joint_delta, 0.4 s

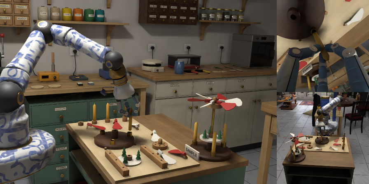R joints 123 -48 97 115 76 61 -77, 548 8 132, 36 10 -93, 88 30 38, 10, tips 0 -13 146, 11 6 146, -11 6 146. Torso joints 541. Base. Camera 0 -1167 519, 43 87 -22, 90 -44 4

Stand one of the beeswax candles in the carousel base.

R505505507509512498486490t500510495i487493492m513494493 B500500500
